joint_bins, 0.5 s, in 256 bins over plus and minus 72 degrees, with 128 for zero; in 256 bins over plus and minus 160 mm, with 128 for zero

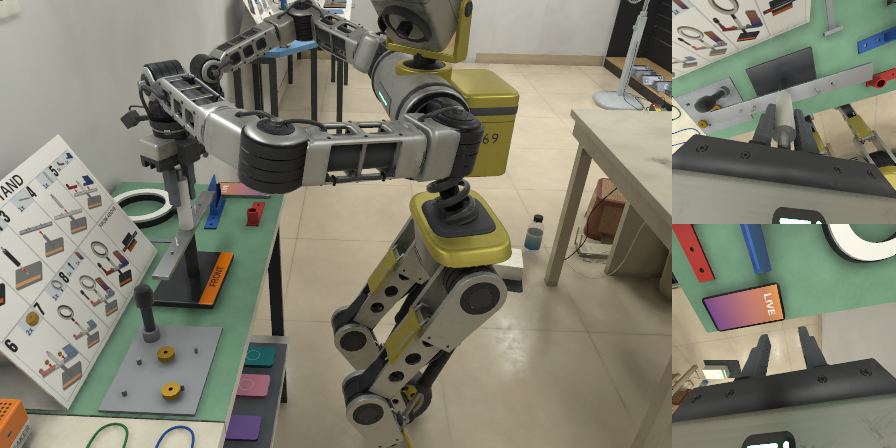R joints 110 54 -123 94 -79 73 -50, 468 -314 897, 0 0 -100, 99 -11 0, 40. L joints 98 25 -88 83 96 -96 -163, 491 96 993, 0 0 -100, -66 -75 0, 24. Torso joints 378. Base. Camera 324 1006 1472, -11 -85 -52, -99 12 1

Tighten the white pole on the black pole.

128 128 128 128 128 128 128 92 128 128 127 128 128 129 209 91 129 128 128 128
